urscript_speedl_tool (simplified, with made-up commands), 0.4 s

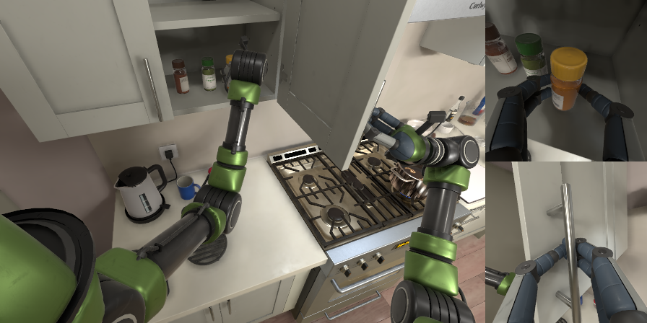R 247 263 444, -83 -34 44, 47 0 88, 0, tips 0 -5 144, 12 3 146, -12 3 146. L -29 299 766, -47 43 78, 86 0 51, 35, tips 0 26 145, 12 -27 147, -12 -27 147. Camera 914, 0 67 75, 100 0 0

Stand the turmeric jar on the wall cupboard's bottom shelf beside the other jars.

right: speedl(in_tool([0.000, 0.000, 0.000, 0.00, 0.00, 0.00]), a=5)
right: rq_move(255)
right: set_thumb([0.000, 0.000, 0.000])
right: set_index([0.000, 0.000, 0.000])
right: set_middle([0.000, 0.000, 0.000])
left: speedl(in_tool([-0.019, 0.002, 0.016, 0.01, 0.00, -0.01]), a=5)
left: rq_move(212)
left: set_thumb([0.000, 0.014, 0.008])
left: set_index([0.000, -0.012, 0.005])
left: set_middle([0.000, -0.012, 0.005])
